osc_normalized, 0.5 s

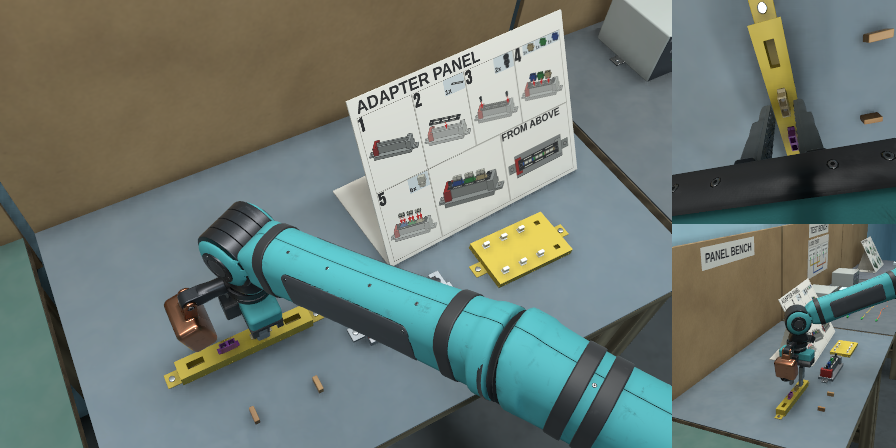R 590 347 54, 0 0 -100, -99 -12 0, 22. Camera 124 390 965, 54 -20 -82, -34 -94 0

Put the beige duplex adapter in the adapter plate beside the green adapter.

[0.003, -0.002, -0.072, 0.000, 0.000, 0.000, 0.59]
